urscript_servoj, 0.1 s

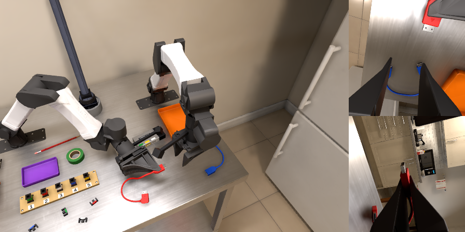R joints 55 44 110 -61 132 93, 466 141 914, 97 22 -3, 4 -1 100, 8. L joints 6 37 54 90 89 102, 483 212 950, -1 -1 -100, -99 -11 1, 41. Camera 871 10 1601, -63 29 -72, 42 91 0
servoj([0.9633, 0.7629, 1.9222, -1.0676, 2.3090, 1.6231]) # right
rq_move(227) # right
servoj([0.1007, 0.6380, 0.9463, 1.5674, 1.5617, 1.7776]) # left
rq_move(114) # left

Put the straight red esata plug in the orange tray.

rq_move(242) # right
servoj([0.1990, 0.6228, 0.9604, 1.5665, 1.5571, 1.8599]) # left
